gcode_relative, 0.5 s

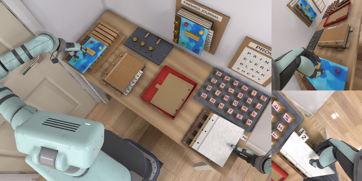R 409 -422 60, 7 96 -27, -2 -27 -96, 20, tips 13 23 104, 20 56 105, 6 56 105. L 415 423 120, -1 0 -100, -83 55 1, 21, tips 13 -23 104, 20 -56 105, 5 -56 105. Base. Camera 163 -223 1029, 24 29 -92, 54 -83 -12

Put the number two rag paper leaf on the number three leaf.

T1 G91 G1 X0.1 Y-2.2 Z-6.0 A3.9 B-0.4 C0.0 S6.6
T1 M100 (thumb) 0.2 6.0 0.0
T1 M100 (index) -0.9 -8.6 0.1
T1 M100 (middle) 0.0 -9.3 0.1
T2 G91 G1 X0.0 Y0.0 Z0.0 A0.0 B0.0 C0.0 S20.8
